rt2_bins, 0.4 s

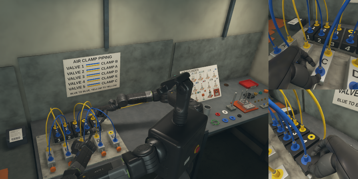R 586 -36 94, -5 55 -83, 100 8 0, 8, tips 16 32 123, 16 65 125, 6 46 63, -10 43 56, -22 42 51. L 484 189 78, 19 -50 -84, -94 -34 -1, 13, tips 17 -28 124, 15 -67 125, 7 -45 65, -10 -41 58, -22 -40 53. Base. Camera -344 805 1110, 52 -68 -52, -77 -63 5

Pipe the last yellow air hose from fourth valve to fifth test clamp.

0 113 98 184 128 128 128 220 127 126 129 127 129 128 128 127 134 128 127 134 129 127 133 101 149 183 128 128 128 222 128 128 128 128 128 128 128 128 131 128 129 132 127 128 129 128 128 128
